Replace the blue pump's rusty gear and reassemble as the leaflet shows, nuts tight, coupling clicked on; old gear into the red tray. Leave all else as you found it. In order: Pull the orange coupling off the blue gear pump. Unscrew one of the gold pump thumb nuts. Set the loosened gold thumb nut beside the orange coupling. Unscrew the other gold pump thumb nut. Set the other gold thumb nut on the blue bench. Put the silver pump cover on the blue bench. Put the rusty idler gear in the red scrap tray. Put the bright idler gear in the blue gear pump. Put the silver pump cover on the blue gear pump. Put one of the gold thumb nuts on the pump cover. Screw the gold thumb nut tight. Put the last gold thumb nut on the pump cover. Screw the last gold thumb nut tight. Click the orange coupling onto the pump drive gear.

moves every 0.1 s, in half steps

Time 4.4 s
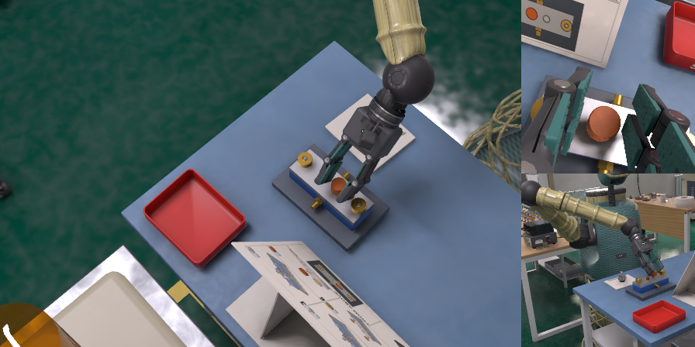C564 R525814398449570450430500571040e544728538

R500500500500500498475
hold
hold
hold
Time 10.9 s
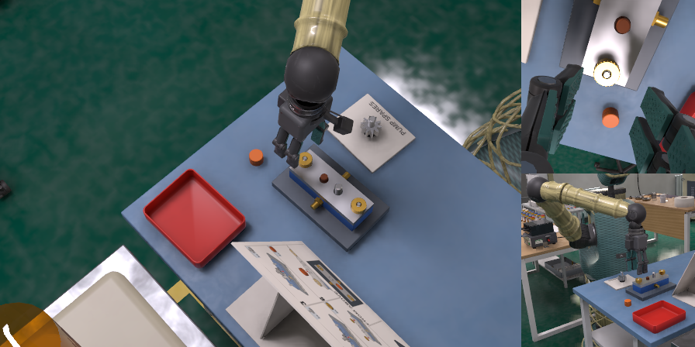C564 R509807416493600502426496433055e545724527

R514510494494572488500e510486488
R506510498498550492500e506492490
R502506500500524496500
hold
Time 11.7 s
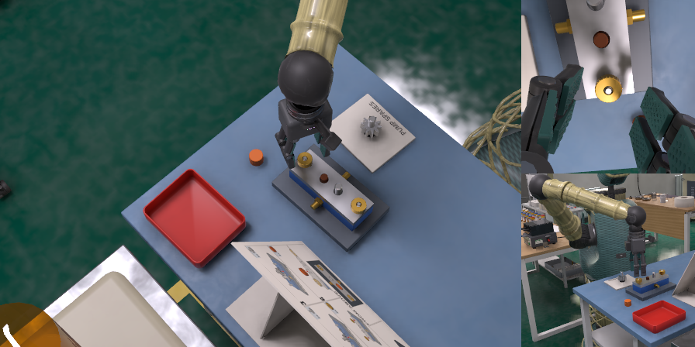C564 R511809415500600500406500467054e547722525

R502538500
R502542500e488514500
R502536500e488514500
R500522500e494508500
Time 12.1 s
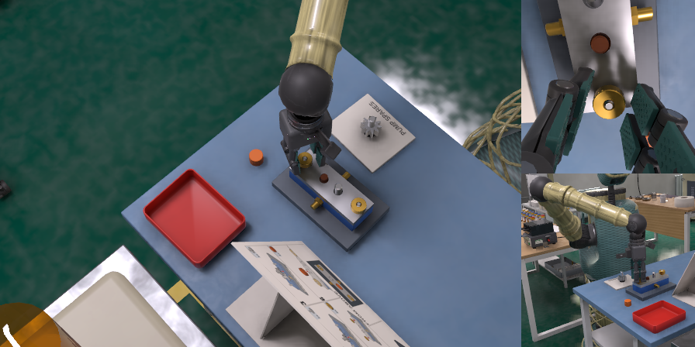C564 R511817415500600501406501467037e545725524

R500508498e498502500
hold
hold
R500500500500500502476
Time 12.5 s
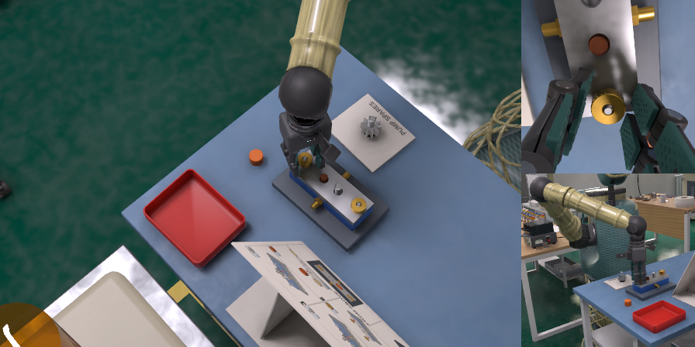C564 R511819415500600500406500467037e544725524

hold
hold
hold
hold
hold
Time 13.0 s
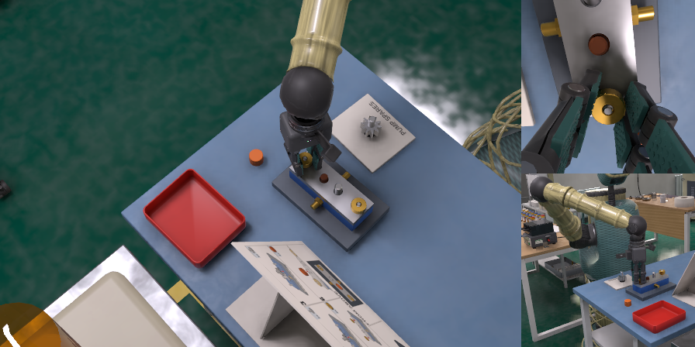C564 R511819415500600500406500467024e545725524

R500498500500454500500e482524515
R502498500500408500500
R500498500498390498500e465548525
R502498500500390498500e465552525
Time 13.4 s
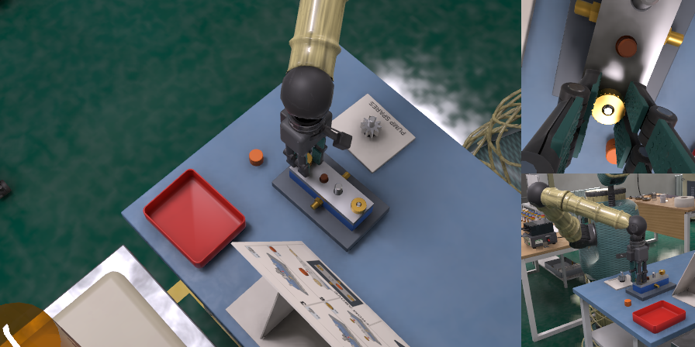C564 R511819415499600500437500422024e540731527

R502500500500392498500
R502500500500390498500e471548517
R502500500500390498500
R502500500500392498500e474544513
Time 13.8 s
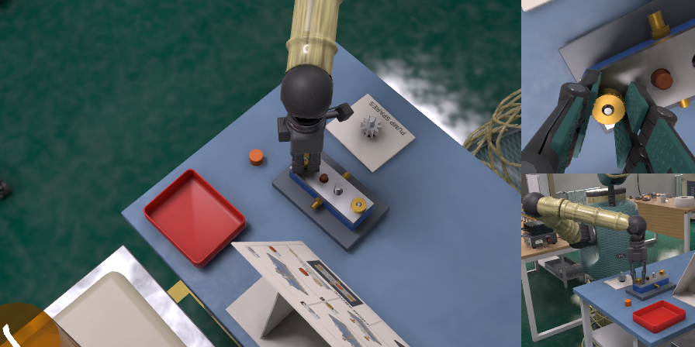C564 R511819415500600500515500401024e534741531

R502500500500392498500
R502500500500394498500e478542511
R502500500498396498500
R502500500498396498500e482540507
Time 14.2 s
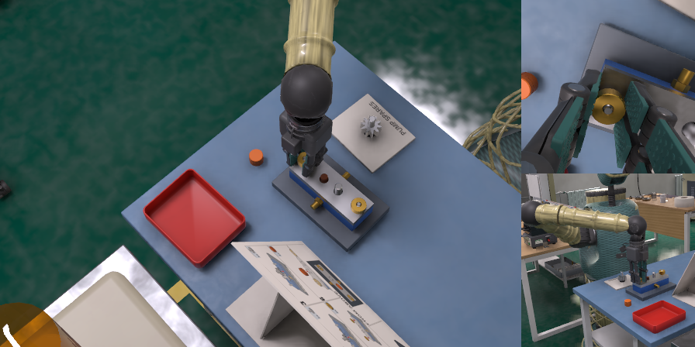C564 R511819415500600500582500442024e529749533

R502500500500396500500e482540505
R502500500500396500500
R502500500500396498500e486534504
R502500500500396498500
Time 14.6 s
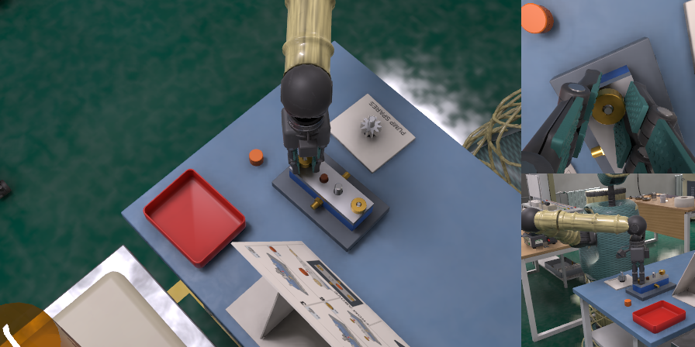C564 R511819415500600500598500517024e526757534

R502500500500396498500e486534502
R502500500500396498500
R502500500500394498500e488532502
R502500500500394498500
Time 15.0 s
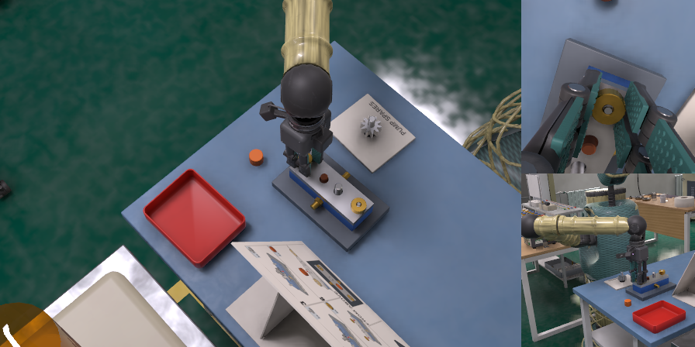C564 R511819415500600500557500582024e523764535

R502500500500396498500e490530500
R502500500500396500500e490530502
R502500500500396500500e490530498
R502500500500396500500
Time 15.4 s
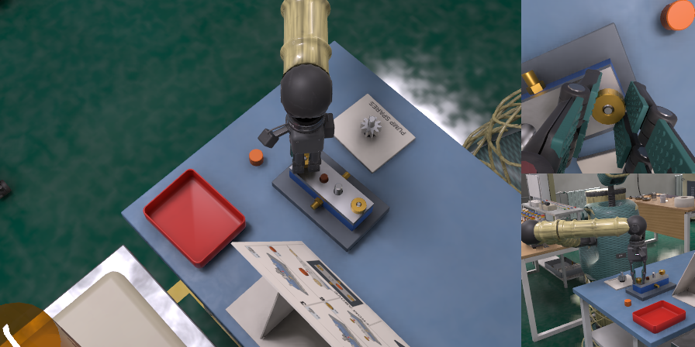C564 R511818415500600500481500598024e521770535

R502500500500408500500e492524496
R502500500500448500500
R502500500500484500500
hold
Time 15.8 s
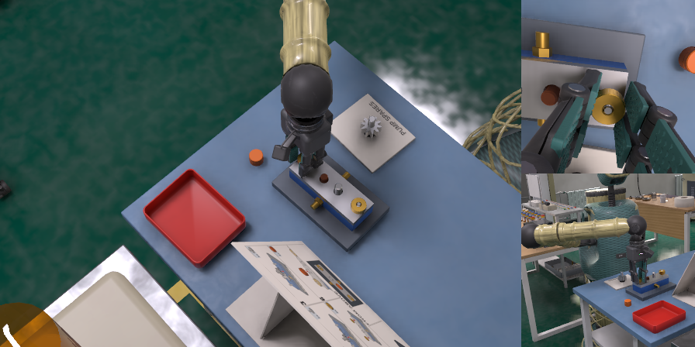C564 R511818415500600500442500581024e520773534

hold
R502500500500500500510
R502500500500506500500
R500500498500542500500
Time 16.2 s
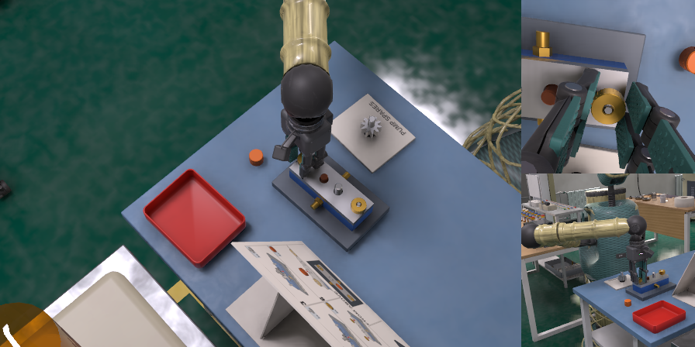C564 R511819415500600500443500582034e520773534

R500500498500582500500e506480500
R500498500500602500500
R500500500500606500500e508476500
R502498500500604500500
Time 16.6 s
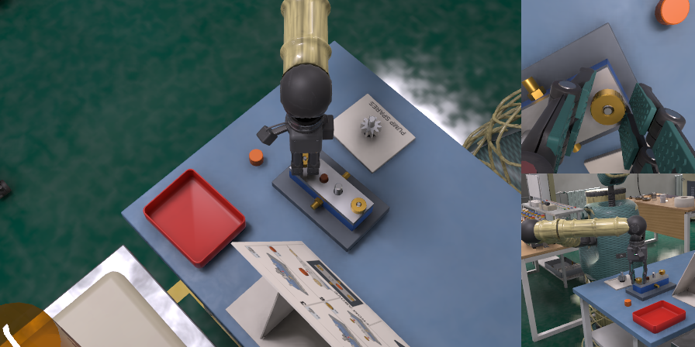C564 R511818415500600500509500600034e522767535

R500500500500604500500e508476500
R500498498500604500500
R500500500500604500500e508478498
R502498500500604500500
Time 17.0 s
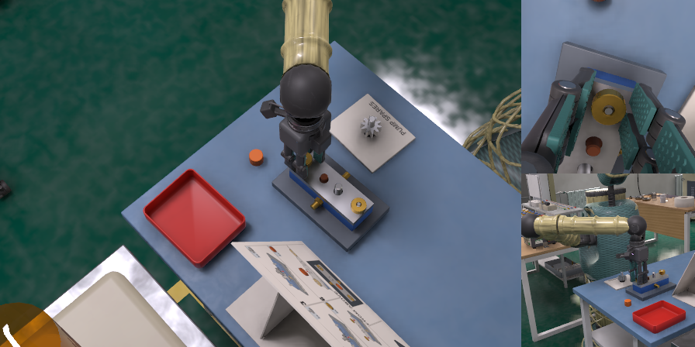C564 R511819415500600500571500571034e524762534

R502498500500604500500e512470498
R502498500500604500500
R500500498500604500500e512470496
R500498500500604500500
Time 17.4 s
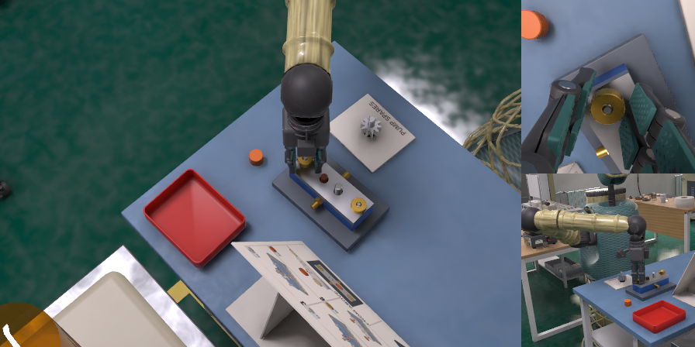C564 R511819415500600500599500490034e527755534

R500500500500604500500e514470494
R500498500500604500500
R500500500500604500500e516468493
R500496500500604500500
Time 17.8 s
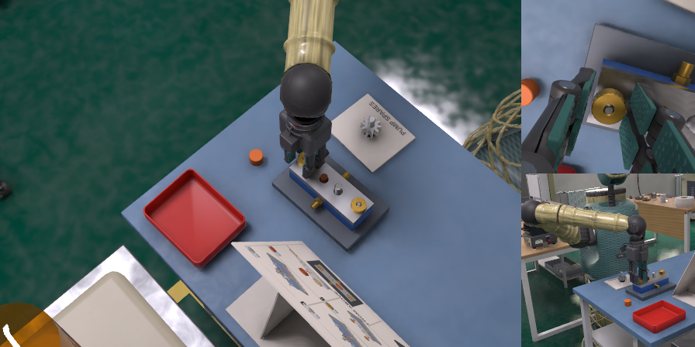C564 R511819415500600500562500422034e530747533

R502498500500604500500e518464491
R500498498500604500500
R500500500500606500500e522462487
R500498500500608500500
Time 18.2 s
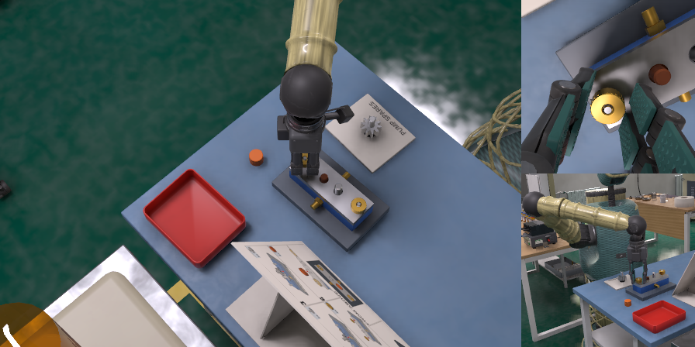C564 R511819415500600500488500401034e535739530

R500498500500610500500e527458483
R502498500500610500500
R500500500500608500500e531456479
R500498500500598500483
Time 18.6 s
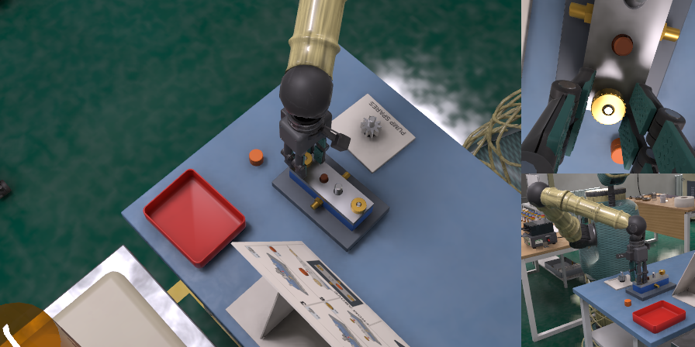C564 R511819415500600500418500442034e542729526

R500498500500560500500e516476487
R500498498500510500500
R500500500500454500500e482524511
R500500500500410500500
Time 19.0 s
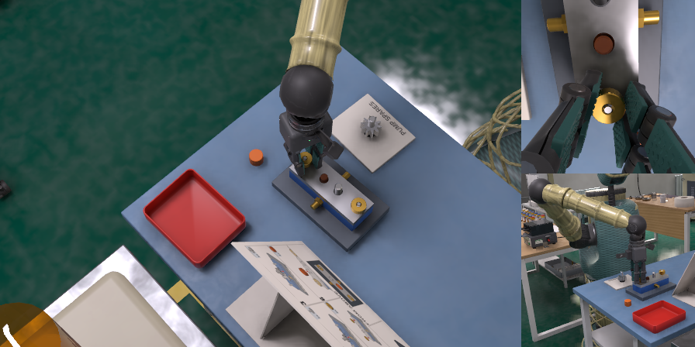C564 R511818415500600500412500452023e542728526

R500502500500392500493e467548523
R500502500500388500504e465552521
R500502500500388498500e467550519
R500502500500390498500e471548517
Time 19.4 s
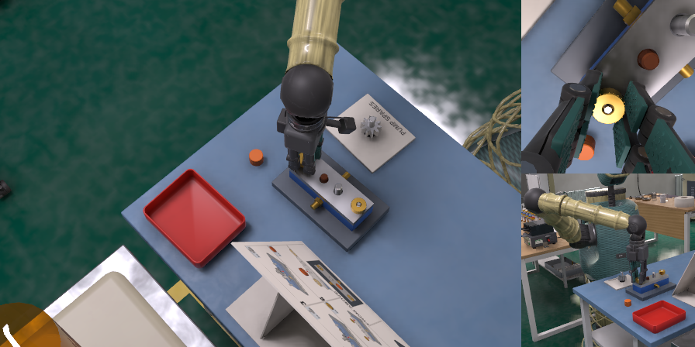C564 R511818415499600500475500403023e536737530

R500502500500392498500e474546515
R500502500500394500500
R500502500500394500500e478542511
R500502500500394498500
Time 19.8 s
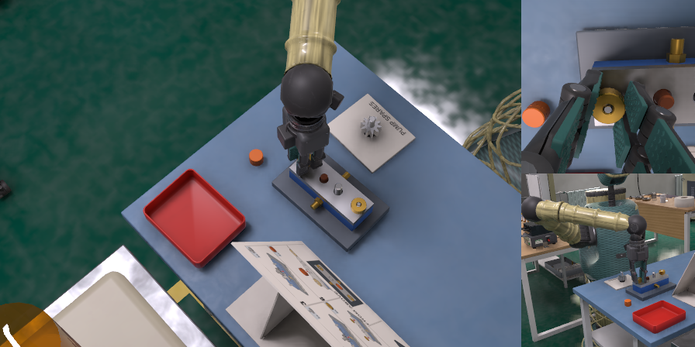C564 R511818415500600500544500410023e531746532

R500502500500394498500e480540507
R500502500498394500500e480540507
R500502500498394500500e482540507
R500502500500394500500
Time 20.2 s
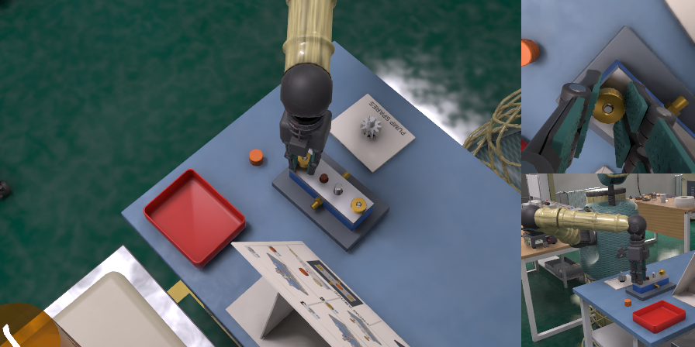C564 R511818415500600500598500478023e527754534

R500502500500394498500e486536504
R500502500500396498500
R500502500500396498500e486534504
R500502500500394500500e486536502
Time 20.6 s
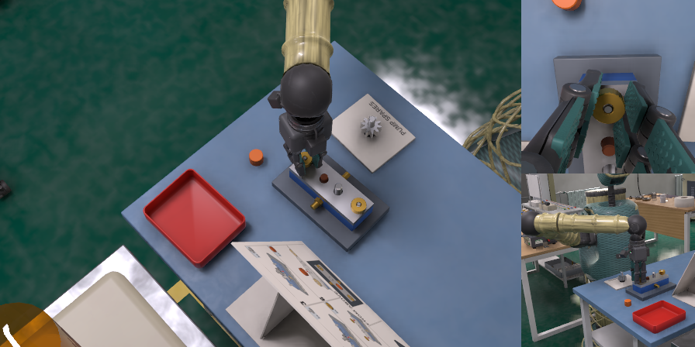C564 R511818415500600500589500545023e524761534

R500502500500394498500
R502502500500396498500e488532500
R502502498500396500500
R502502500500394500500e490528500
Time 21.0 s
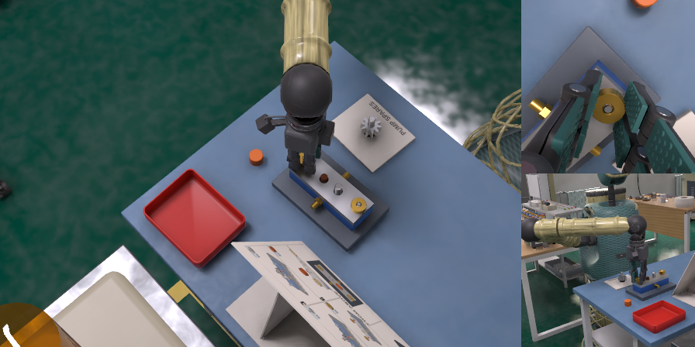C564 R511818415500600500521500598023e522766534

R502502500500394498500
R500502500500396498500e490532500
R502502500500410500500
R502502500500448500500
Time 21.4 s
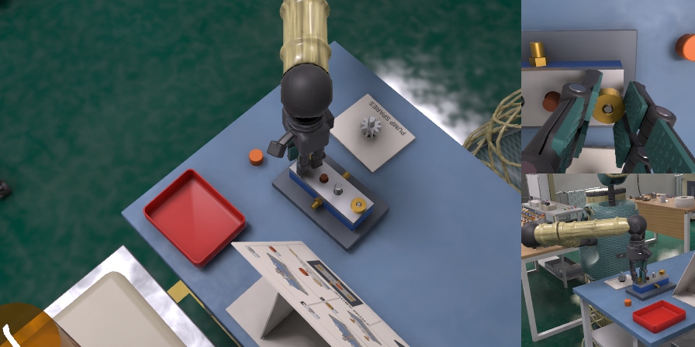C564 R511818415500600500448499585023e520772534

hold
R502502500500498498500
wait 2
R500500500500500500500
hold
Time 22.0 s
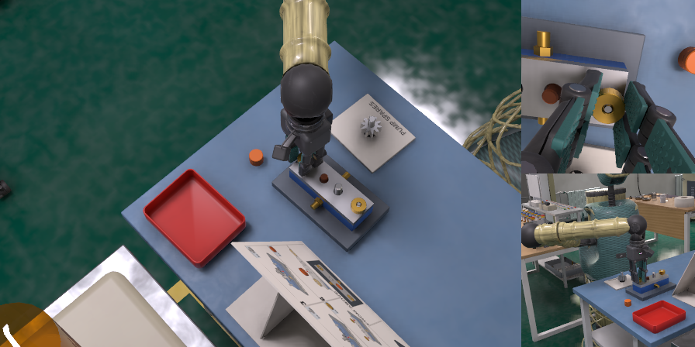C564 R511818415500600500441500581023e520772534

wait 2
R500500500500500500511
R502502500500506500500
R502502500500544500500
R500500500500582500500e506482502
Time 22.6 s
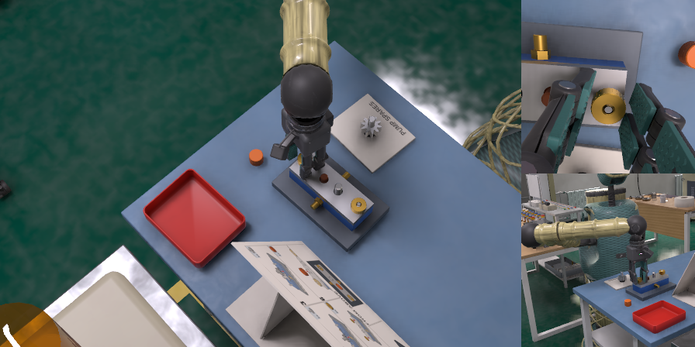C564 R511819415500600500453500588034e521771534

R500498498500600500500e506482502
R500500498500604500500
R500498500500606500500e508474500
R502496500500604500500
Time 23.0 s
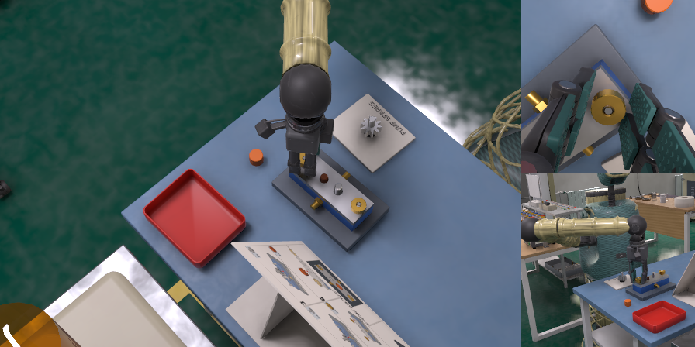C564 R510818415500600500519500598034e522766534

R500500500500604500500e510474500
R500500500500604500500e510476498
R500500500500604500500e510474498
R502498500500604500500e512470498
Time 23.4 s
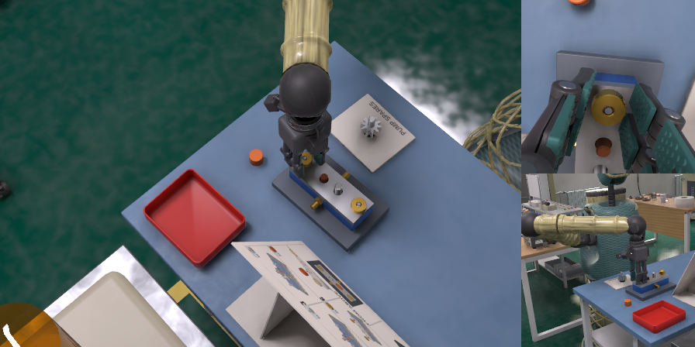C564 R510818415500600500588500547034e525760535

R502498500502604500500e512470496
R500498498502604500500
R500500500500604500500e514468496
R500498500500604502500e514470498
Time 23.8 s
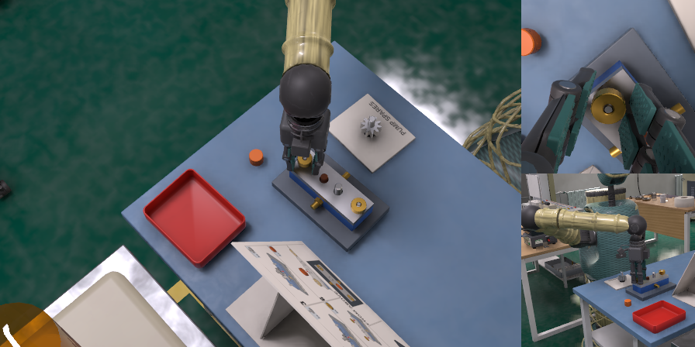C564 R511818415500600500595500470034e528753534

R500498500500604500500
R502498498500604500500e516464493
R502498500500604500500
R500500500500604500500e518466493
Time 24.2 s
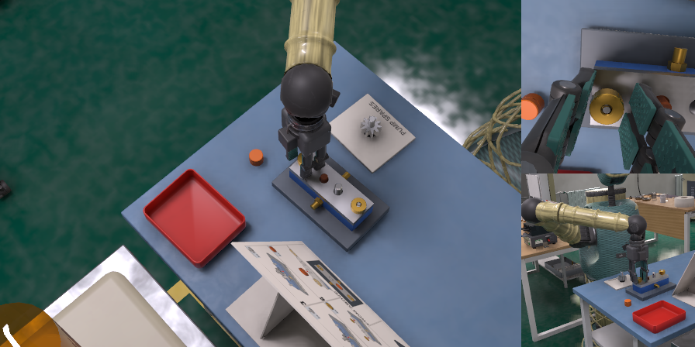C564 R511818415500600500546500411034e531745532

R500498500500604500500
R500500500500606500500e522460487
R502498500500608500500e524460487
R500500500500610500500e527458483
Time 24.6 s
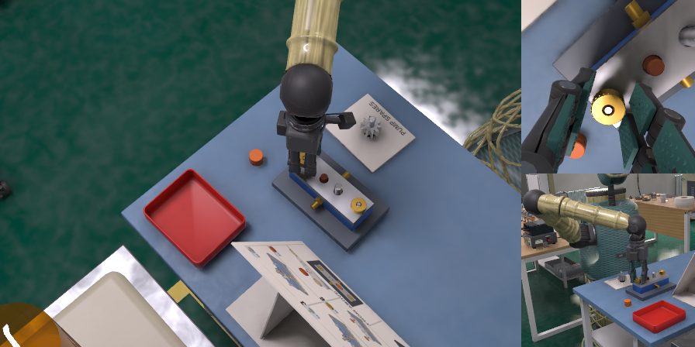C564 R511818415500600500477500403034e536736530

R500498500500610500500e531456481
R500498498500608500500e531454477
R500498500500598500483
R500498500500560500500e518474485
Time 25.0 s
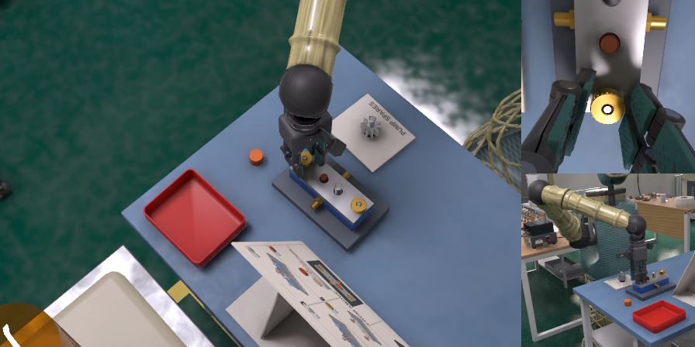C564 R511818415500600500409500457033e543726525

R502498500500512500500
R500500500500454500500e484524511
R500500500500410500500e469542521
R500500500500392500493e465548523
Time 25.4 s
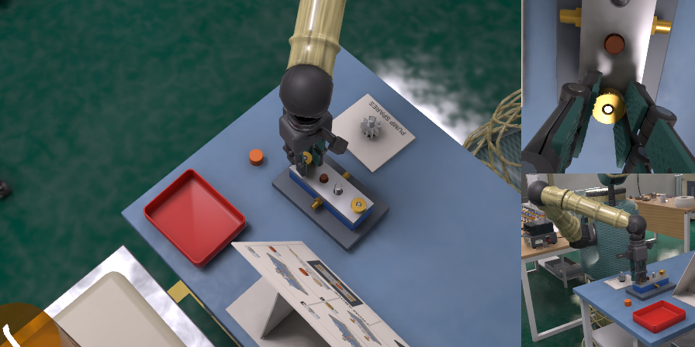C564 R511818415500600500423500436023e541730527

R500500500500388500500
R500502500500388500504e469548519
R500502500500390500500
R500502500500394498500e474546515
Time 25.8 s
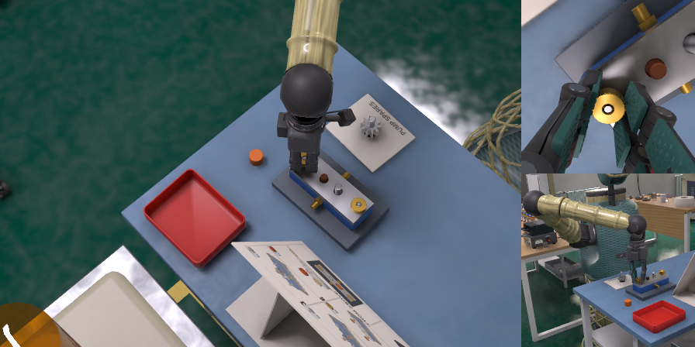C564 R511818415500600500496500400023e535739531

R500502500500396500500
R500502500498396498500e478544511
R500502500500396498500e478546511
R500502500500396500500
